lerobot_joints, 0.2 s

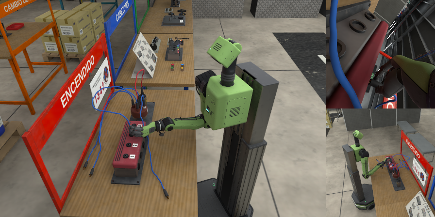R joints -15 9 124 -11 -74, 508 -221 172, 84 -55 3, 53 83 17, 9, tips 13 32 125, 30 54 126, 3 58 126, -13 54 122. Torso joints 692. Base. Camera 655 922 1149, -23 -77 -59, -95 31 -3
{"j1.pos": -15.4, "j2.pos": 9.4, "j3.pos": 124.0, "j4.pos": -11.2, "j5.pos": -74.1, "grip.pos": 9, "thumb_x.pos": 13.4, "thumb_y.pos": 31.9, "thumb_z.pos": 124.8, "index_x.pos": 29.8, "index_y.pos": 54.2, "index_z.pos": 125.7, "middle_x.pos": 2.5, "middle_y.pos": 57.6, "middle_z.pos": 125.8, "ring_x.pos": -12.6, "ring_y.pos": 53.8, "ring_z.pos": 122.0, "t1.pos": 691.8, "forward.pos": 0.0, "left.pos": 0.0, "turn_left.pos": 0.0}

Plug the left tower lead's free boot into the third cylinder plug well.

{"j1.pos": -15.5, "j2.pos": 9.3, "j3.pos": 123.3, "j4.pos": -10.4, "j5.pos": -74.1, "grip.pos": 0, "thumb_x.pos": 18.9, "thumb_y.pos": 67.4, "thumb_z.pos": 109.1, "index_x.pos": 19.1, "index_y.pos": 36.0, "index_z.pos": 117.3, "middle_x.pos": 4.3, "middle_y.pos": 46.9, "middle_z.pos": 120.7, "ring_x.pos": -12.0, "ring_y.pos": 48.3, "ring_z.pos": 119.4, "t1.pos": 691.8, "forward.pos": 0.0, "left.pos": 0.0, "turn_left.pos": 0.0}
